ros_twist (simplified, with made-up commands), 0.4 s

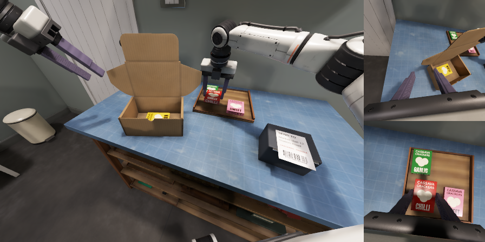R 636 -284 58, 24 -15 -96, -54 -84 0, 72. L 615 184 204, 33 -47 -82, -47 -84 28, 62. Base. Head -13 41. Camera 152 -18 353, 73 -16 -66, -22 -98 0

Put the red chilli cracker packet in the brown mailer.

right_twist: {linear: {x: -0.183, y: -0.038, z: 0.086}, angular: {x: 0.00, y: 0.00, z: 0.16}}
right_gripper: {position: 0.067}
left_twist: {linear: {x: 0.000, y: 0.000, z: 0.000}, angular: {x: 0.00, y: 0.00, z: 0.00}}
left_gripper: {position: 0.062}
cmd_vel: {linear: {x: 0.000, y: 0.000}, angular: {z: 0.000}}
head: {pan: 0.00, tilt: 0.00}
